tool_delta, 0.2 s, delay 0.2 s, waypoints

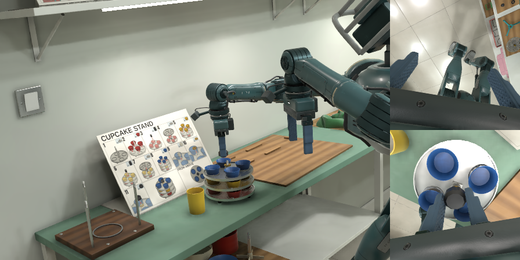R 43 528 1658, 0 100 0, -1 0 100, 32. L 231 387 1231, 0 100 0, -12 0 99, 110. Base. Camera 689, -3 26 97, 99 10 0

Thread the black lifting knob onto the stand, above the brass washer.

R497500502500500500490 B500500500
